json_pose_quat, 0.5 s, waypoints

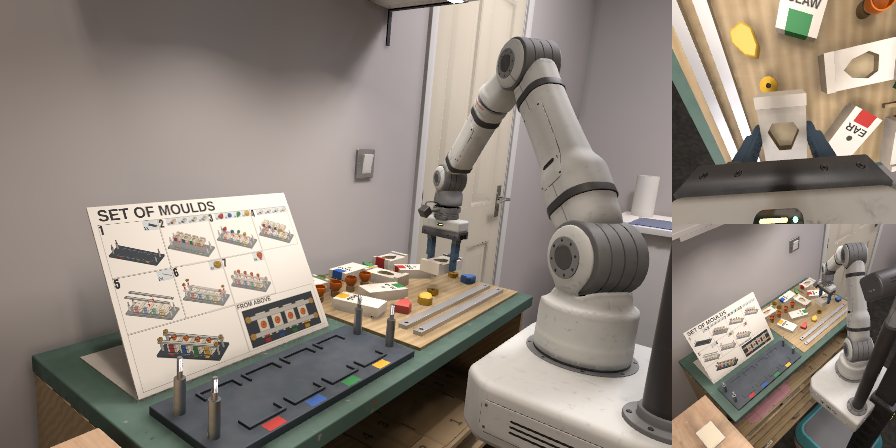R 487 -307 959, 0 0 -100, 100 -8 0, 58. Base. Camera -123 848 1286, 64 -75 -18, -75 -66 6
{"arm": {"position": [0.487, -0.307, 0.959], "rotation": [0.000, -0.736, -0.677, 0.000], "gripper": 0.058}, "base": [0.000, 0.000, 0.000]}

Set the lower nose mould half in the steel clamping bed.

{"arm": {"position": [0.461, -0.115, 1.017], "rotation": [0.004, -0.863, -0.504, 0.000], "gripper": 0.052}}
